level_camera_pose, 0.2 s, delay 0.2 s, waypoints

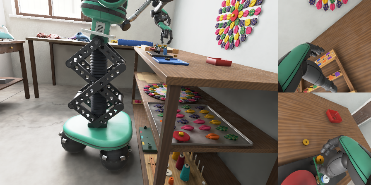R 194 15 1264, 0 100 0, 77 0 -64, 33, tips 15 23 124, 24 71 125, 7 71 126, -10 40 66, -22 39 59. L 198 -135 1587, 0 100 0, -100 0 -10, 96, tips 15 12 123, 21 -106 124, 4 -106 125, -13 -107 122, -28 -104 102. Base. Camera 916, 3 31 95, 100 -9 0
R549504566500600500577500436033t500500500i500500500m500500500r500500500l500500500 L549466647500600500400500490096t500500500i500500500m500500500r500500500l500500500 B500500500

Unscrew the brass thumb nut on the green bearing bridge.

R548508566500600500587500451030t500501500i500499500m500499500r500500501l500500501 L550466647
